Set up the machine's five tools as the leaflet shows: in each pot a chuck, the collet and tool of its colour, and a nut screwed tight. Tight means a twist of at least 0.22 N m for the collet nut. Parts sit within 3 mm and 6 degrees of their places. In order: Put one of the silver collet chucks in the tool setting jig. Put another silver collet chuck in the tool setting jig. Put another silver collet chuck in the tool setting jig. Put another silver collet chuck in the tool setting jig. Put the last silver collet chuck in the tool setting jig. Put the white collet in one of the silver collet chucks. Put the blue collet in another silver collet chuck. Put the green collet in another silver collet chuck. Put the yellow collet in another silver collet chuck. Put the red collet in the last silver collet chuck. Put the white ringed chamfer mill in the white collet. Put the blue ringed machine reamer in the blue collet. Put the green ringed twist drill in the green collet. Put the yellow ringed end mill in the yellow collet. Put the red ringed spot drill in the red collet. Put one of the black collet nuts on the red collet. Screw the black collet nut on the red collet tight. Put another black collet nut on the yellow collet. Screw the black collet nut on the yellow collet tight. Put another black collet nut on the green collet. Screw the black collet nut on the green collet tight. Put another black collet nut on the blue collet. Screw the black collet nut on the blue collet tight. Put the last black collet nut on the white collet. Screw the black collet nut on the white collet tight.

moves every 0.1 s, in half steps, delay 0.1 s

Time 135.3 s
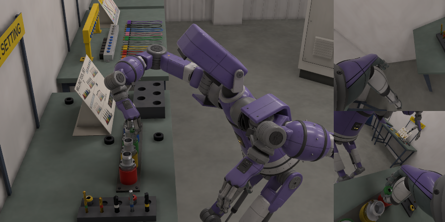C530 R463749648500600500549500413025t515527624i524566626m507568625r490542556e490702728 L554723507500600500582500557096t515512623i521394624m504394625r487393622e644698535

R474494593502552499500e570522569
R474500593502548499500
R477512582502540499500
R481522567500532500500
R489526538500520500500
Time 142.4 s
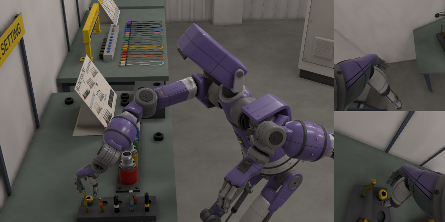C530 R423783584500600500411500545046t515516625i524577626m506577626r490541566e478715639 L554723507500600500582500557096t515512623i521394624m504394625r487393622e644698535

R496528505t500505499i499496499m500497499
R498538504t501509499i499494499m500495499r500500498
R500538500t500504500m500496500r500500501
R500534500t500503500i500496500m500496500r500500501
R500526500t500503500i500496500m500496500
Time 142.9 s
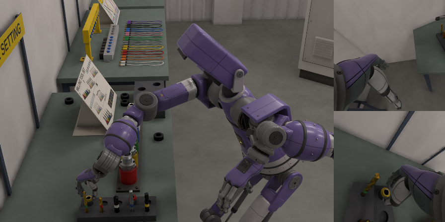C530 R423791585500600500411500545033t515523624i523571625m506572625r490540566e479720638 L554723507500600500582500557096t515512623i521394624m504394625r487393622e644698535

R500514500t500504500m500495500
Ri500496500m500495500
Rt500499500i500501500m500495500
Rt500502500i500499500m500499500
Rt500508498i500498499m500498498r500500498
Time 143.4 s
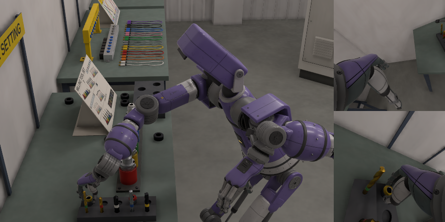C530 R422793585500600500411500545028t515524625i523568625m506566626r490541566e480722637 L554723507500600500582500557096t515512623i521394624m504394625r487393622e644698535

Rt501513497i500495499m500497498r500500497
Rt501510498i500497499
Ri499496499m500496499r500500497
Rr500500497
hold
